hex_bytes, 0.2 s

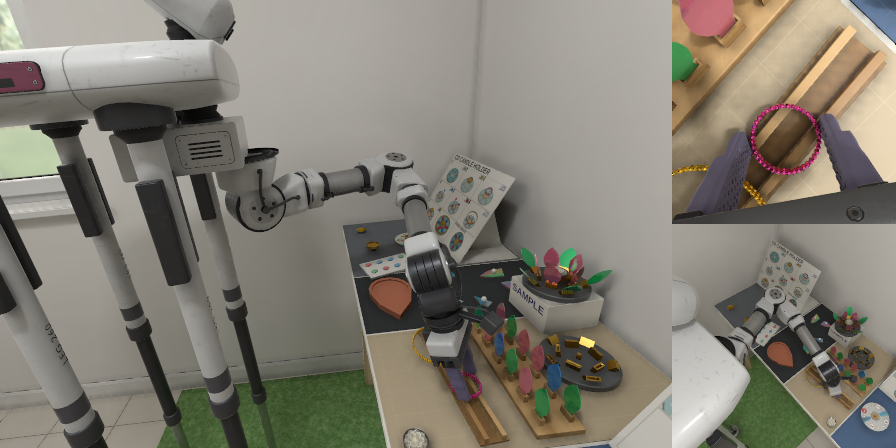R 195 511 453, 29 94 -16, -50 0 -87, 55. Base. Camera 546, -3 38 93, 100 9 0

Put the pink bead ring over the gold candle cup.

8068017EE800800800887800800800
